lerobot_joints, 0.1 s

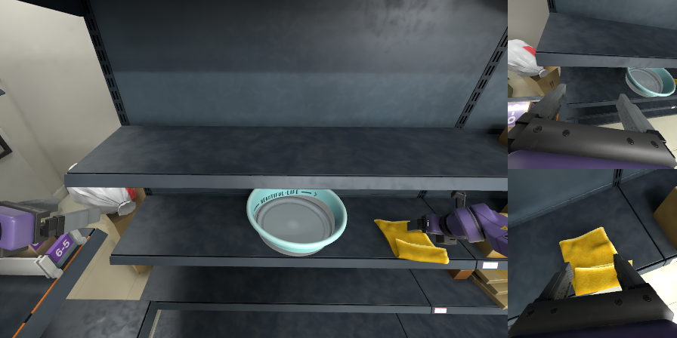R joints 113 70 47 81 71 41 21, 630 -538 834, 60 -14 -79, -22 -98 0, 75. L joints 80 112 120 136 80 51 3, 464 357 1077, 83 -22 -52, -26 -97 0, 94. Torso joints 664. Base. Head 0 34. Camera 138 0 1398, 82 0 -57, 0 -100 0
{"right_j1.pos": 112.7, "right_j2.pos": 70.3, "right_j3.pos": 46.8, "right_j4.pos": 80.8, "right_j5.pos": 71.2, "right_j6.pos": 40.7, "right_j7.pos": 20.5, "right_grip.pos": 80, "left_j1.pos": 79.8, "left_j2.pos": 112.2, "left_j3.pos": 120.4, "left_j4.pos": 136.2, "left_j5.pos": 79.8, "left_j6.pos": 51.4, "left_j7.pos": 3.4, "left_grip.pos": 100, "t1.pos": 664.2, "forward.pos": 0.0, "left.pos": 0.0, "turn_left.pos": 0.0, "pan.pos": 0.0, "tilt.pos": 34.5}

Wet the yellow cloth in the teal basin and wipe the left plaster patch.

{"right_j1.pos": 109.3, "right_j2.pos": 66.6, "right_j3.pos": 47.6, "right_j4.pos": 76.0, "right_j5.pos": 76.5, "right_j6.pos": 39.7, "right_j7.pos": 17.9, "right_grip.pos": 80, "left_j1.pos": 79.8, "left_j2.pos": 112.1, "left_j3.pos": 120.4, "left_j4.pos": 136.1, "left_j5.pos": 79.7, "left_j6.pos": 51.4, "left_j7.pos": 3.4, "left_grip.pos": 100, "t1.pos": 664.2, "forward.pos": 0.0, "left.pos": 0.0, "turn_left.pos": 0.0, "pan.pos": 0.0, "tilt.pos": 34.5}
